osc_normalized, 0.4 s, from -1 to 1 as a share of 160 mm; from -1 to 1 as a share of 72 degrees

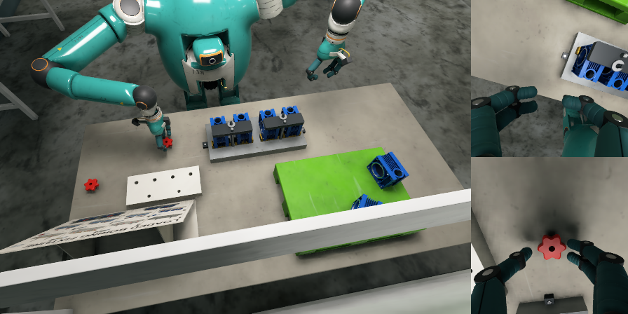R 350 -212 44, 0 0 -100, -99 11 0, 54, tips 0 -36 146, 12 35 147, -12 35 147. L 304 380 221, 0 0 -100, 26 -97 0, 33, tips 0 26 129, 12 -25 131, -12 -24 130. Base. Camera 916 -20 822, -50 7 -87, 17 99 -1

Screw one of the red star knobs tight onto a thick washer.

[-0.008, 0.001, -0.094, 0.000, 0.000, 0.000, 0.39, 0.000, 0.032, 0.000, 0.000, -0.031, 0.000, 0.000, -0.031, 0.000, 0.000, 0.000, 0.000, 0.000, 0.000, 0.000, 0.48, 0.000, 0.000, 0.000, 0.000, 0.000, 0.000, 0.000, 0.000, 0.000, 0.000, 0.000, 0.000]
